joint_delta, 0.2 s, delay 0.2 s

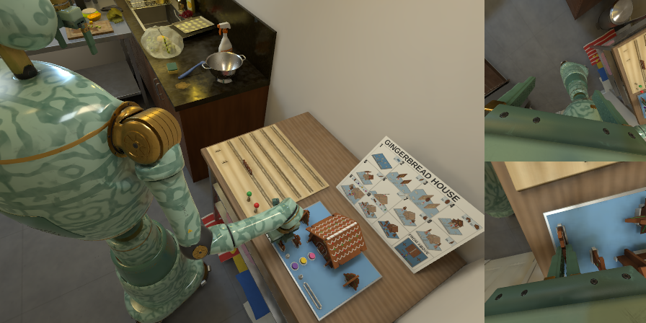R joints -21 17 52 91 62 -108 -59, 117 -581 40, 0 -1 -100, 71 -71 1, 6. L joints 136 51 -110 117 158 -112 99, 346 223 520, 0 0 -100, 0 -100 0, 110. Torso joints 533. Base. Camera -287 -529 942, 62 16 -77, 29 -96 3

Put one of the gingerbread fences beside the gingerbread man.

R501500499497498503498512
